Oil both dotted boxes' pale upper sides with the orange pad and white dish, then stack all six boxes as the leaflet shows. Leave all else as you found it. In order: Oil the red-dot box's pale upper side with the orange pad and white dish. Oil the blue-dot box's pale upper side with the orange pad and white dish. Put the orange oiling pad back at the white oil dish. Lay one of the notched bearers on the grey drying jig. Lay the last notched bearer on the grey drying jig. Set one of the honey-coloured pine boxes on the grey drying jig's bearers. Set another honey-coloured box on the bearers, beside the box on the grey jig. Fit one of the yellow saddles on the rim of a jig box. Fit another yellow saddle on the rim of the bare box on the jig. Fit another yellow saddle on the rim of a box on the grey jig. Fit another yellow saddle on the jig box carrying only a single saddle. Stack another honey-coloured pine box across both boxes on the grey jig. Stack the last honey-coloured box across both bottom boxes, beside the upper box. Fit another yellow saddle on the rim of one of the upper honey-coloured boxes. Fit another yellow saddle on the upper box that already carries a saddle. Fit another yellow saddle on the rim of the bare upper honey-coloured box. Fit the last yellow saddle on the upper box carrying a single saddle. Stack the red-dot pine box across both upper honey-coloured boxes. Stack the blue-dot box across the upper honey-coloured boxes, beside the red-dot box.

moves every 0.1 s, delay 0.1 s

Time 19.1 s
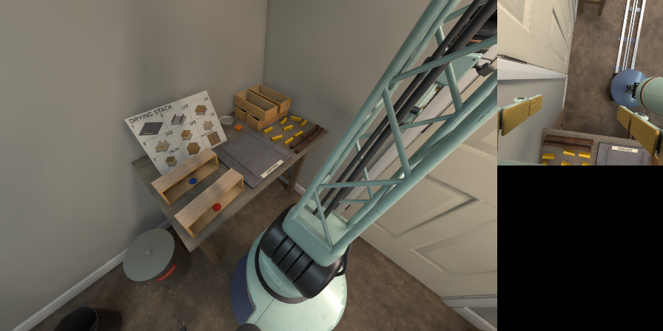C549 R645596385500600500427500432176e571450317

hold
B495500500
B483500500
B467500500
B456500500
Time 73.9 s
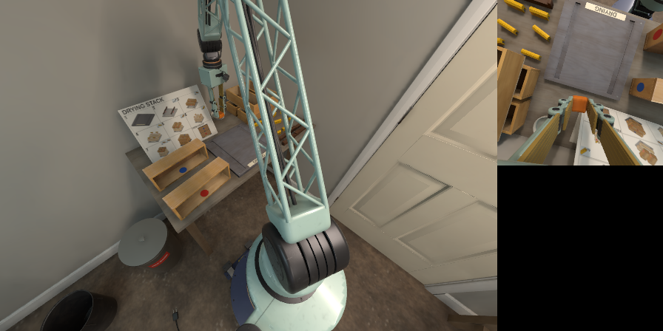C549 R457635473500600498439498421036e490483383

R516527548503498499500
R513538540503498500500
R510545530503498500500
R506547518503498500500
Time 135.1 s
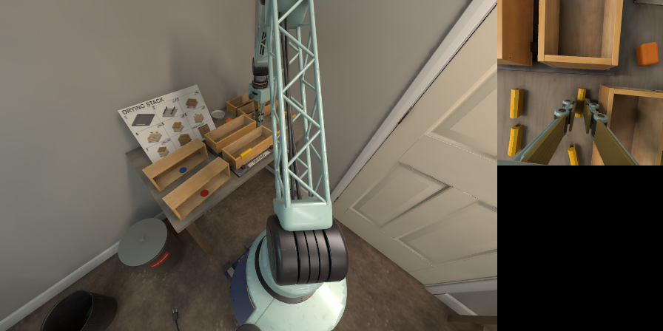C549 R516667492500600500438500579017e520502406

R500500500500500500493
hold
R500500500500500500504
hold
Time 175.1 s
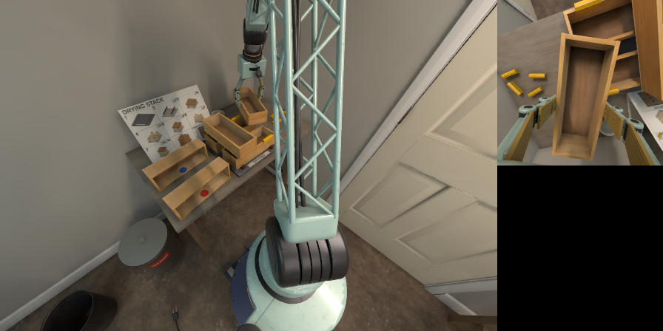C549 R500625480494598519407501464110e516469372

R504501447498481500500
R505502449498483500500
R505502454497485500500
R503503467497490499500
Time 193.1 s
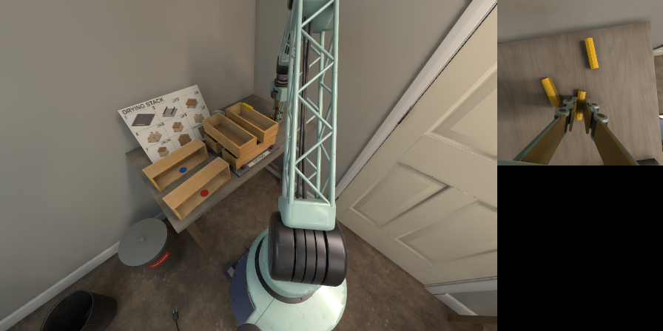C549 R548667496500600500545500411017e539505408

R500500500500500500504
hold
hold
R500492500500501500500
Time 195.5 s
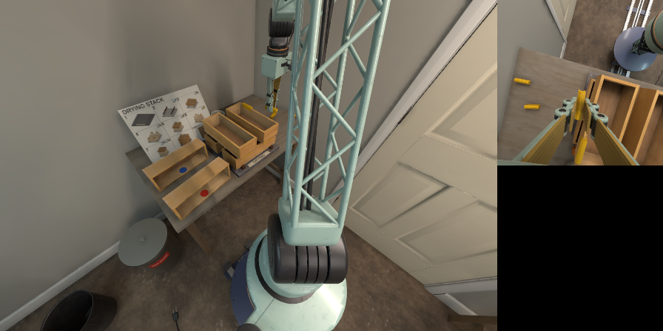C549 R528618449501600501433501426017e527458355

R493505483498506501500
R497504493498503500500
R499502498
hold
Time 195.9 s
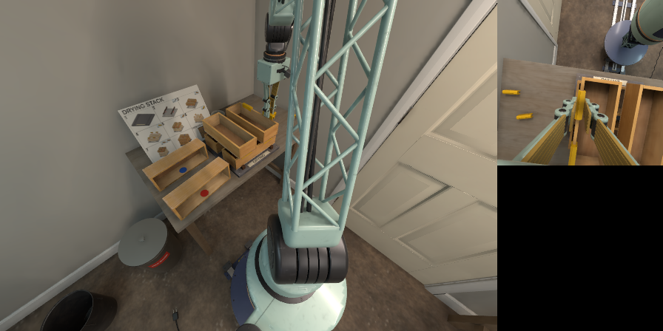C549 R525620443500600500427500432017e526457354

hold
hold
hold
hold
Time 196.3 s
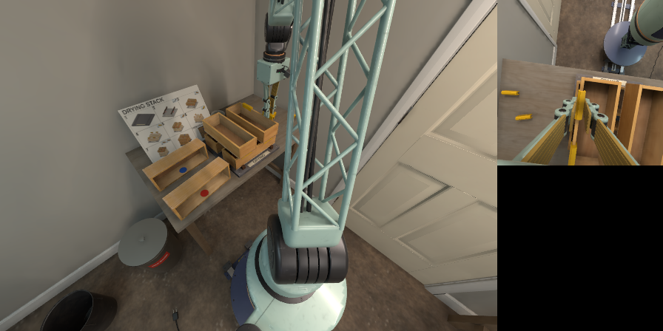C549 R525620443500600500427500432017e526458354

R500503500
R500506500
R500508501
R500507500
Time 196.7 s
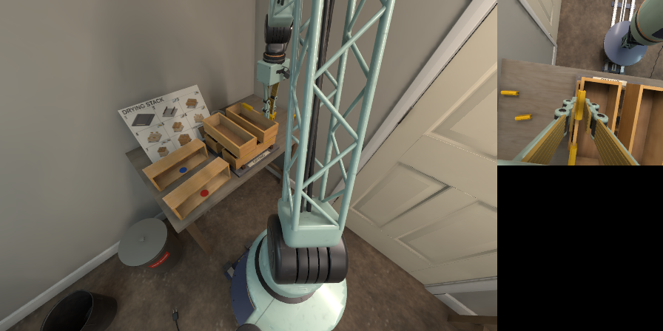C549 R525621443500600500427500432017e526458355

R500507500
R500507500501500500500
R500505500
R500503500
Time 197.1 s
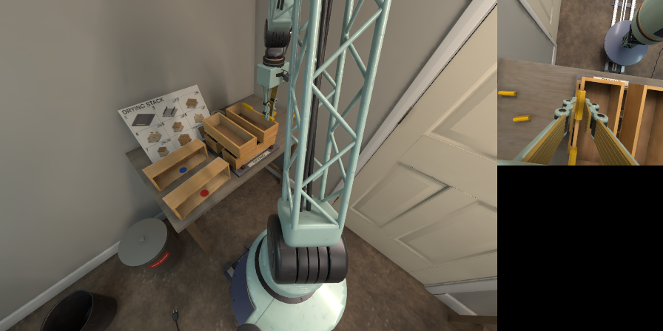C549 R525624443500600500427500432017e526459357

hold
hold
hold
R500500500500500500515
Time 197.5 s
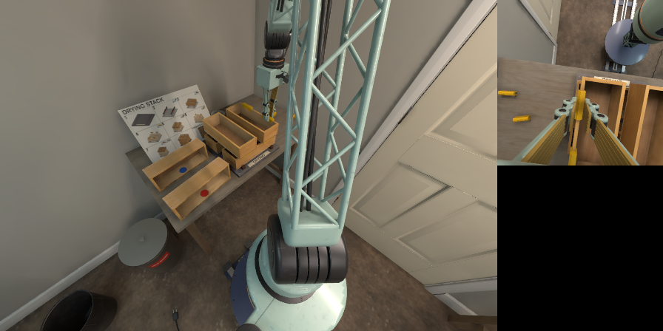C549 R525625443500600500427501432017e526459357

hold
hold
hold
hold
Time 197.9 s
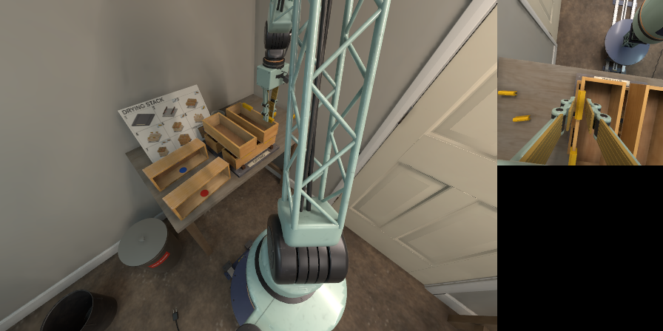C549 R525625443500600500427501432032e525459357

hold
hold
hold
R500492500
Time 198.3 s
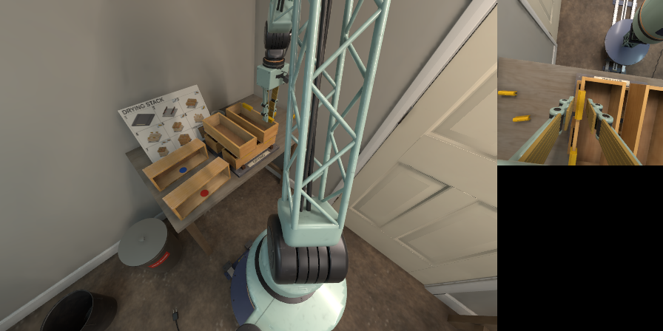C549 R525625443500600500427501432032e525459357

R501484501
R503479508500503500500
R505482520500507500504
R509487536499512500500
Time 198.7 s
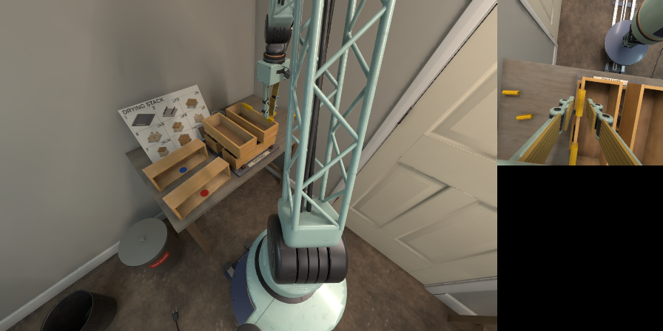C549 R525619444500600501426501433032e526458354

R512492548499516500500
R513497553500519500500
R512498552501520500500
R512499551502520500500
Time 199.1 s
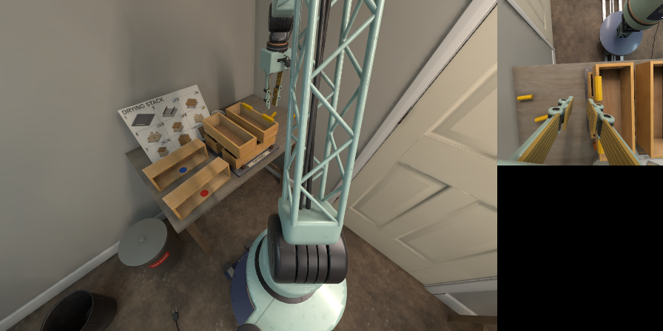C549 R530615461500600499413500450036e528464364

R513501550501520500500
R512503548502520500500
R512505547502519499500
R511509546502519499500
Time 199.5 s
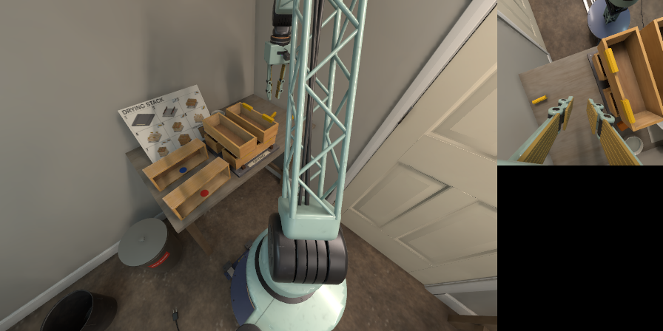C549 R535614481500600498403499477036e531474379

R511514546502520499500
R511521543502520500500
R510528540502520500500
R509536535502520500500
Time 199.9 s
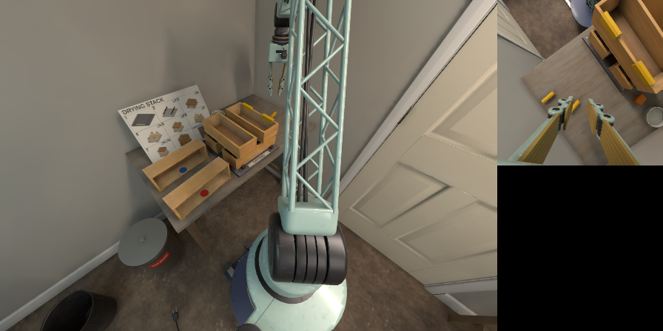C549 R541621502500600498400500509036e534491397

R507541530502520499500
R505547523503520499500
R503551518503519499500
R502551512502517500500
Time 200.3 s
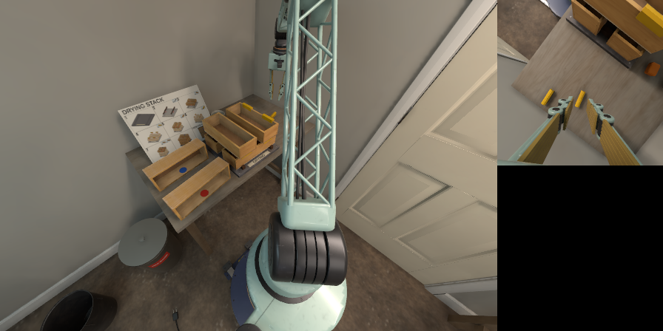C549 R543635512500600498406501533036e536502406

R502546507502514500500
R501534503502510500500
R500520501502506499500
R499509500
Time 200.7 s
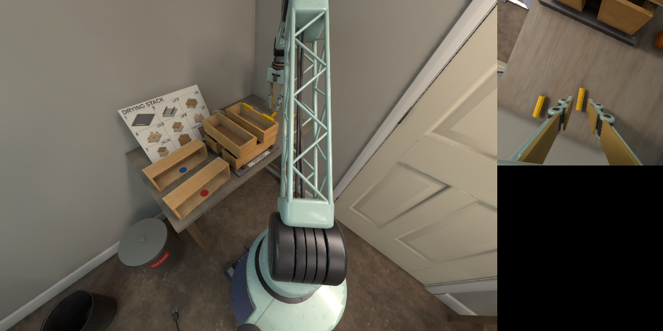C549 R544653516500600499415500552036e537512413

R499504500501501500500
hold
hold
hold
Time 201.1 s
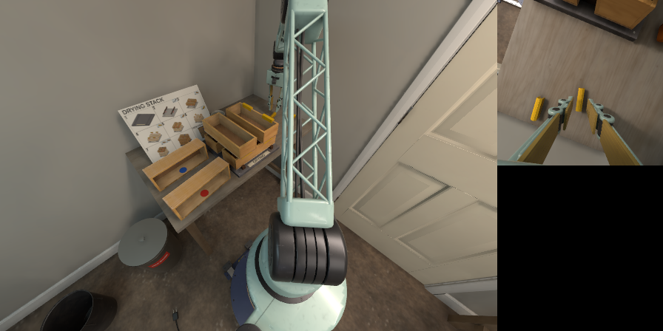C549 R544656516500600500416500554036e536513414

R500506500
R500513499
R500522499500501500500
R500525499
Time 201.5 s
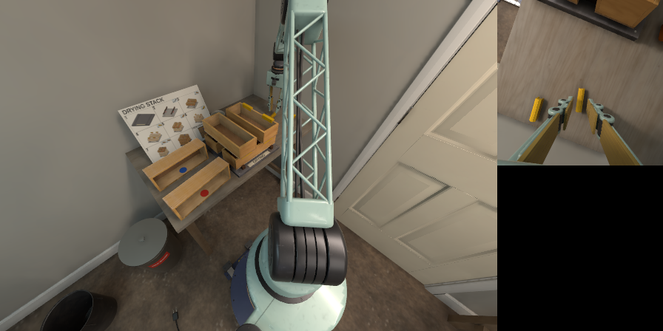C549 R544658516500600500416500554036e537514414

R500521500
R500514500
R500506500
hold
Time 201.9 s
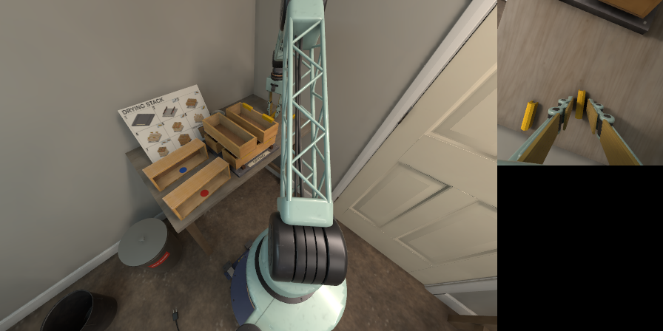C549 R544667515500600500416500555036e537518417

hold
R500500500500500500476
hold
hold
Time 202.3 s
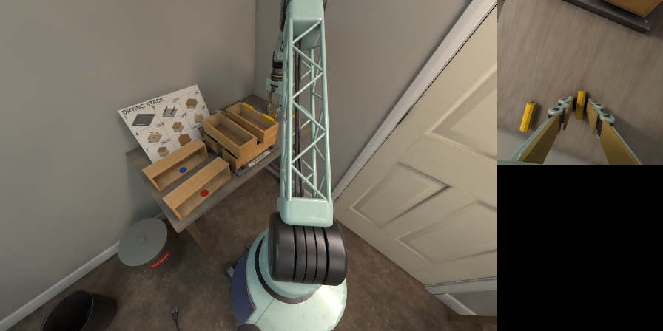C549 R544667515500600500416500555036e537518417

hold
hold
hold
R500500500500500500493
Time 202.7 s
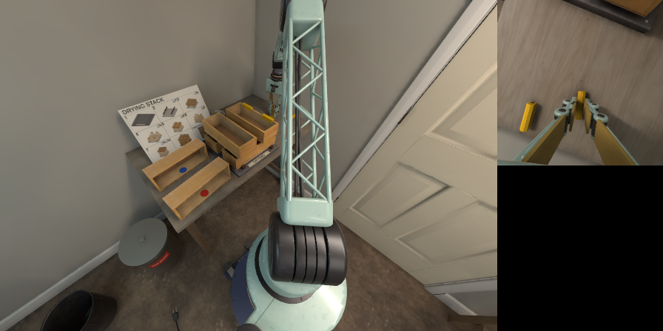C549 R544667515500600500416500555017e537518417

hold
hold
hold
R500500500500500500504
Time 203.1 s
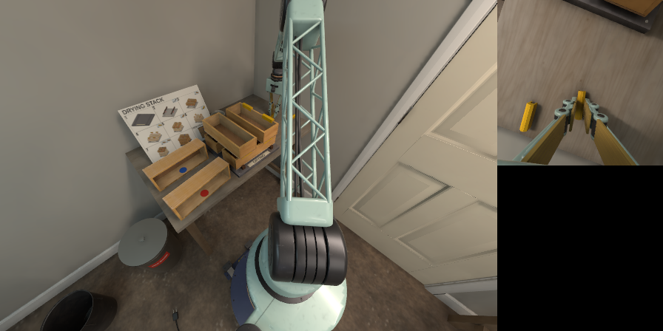C549 R544667515500600500416500555017e537518417

hold
hold
R500491500500499500500
R499480500500498500500
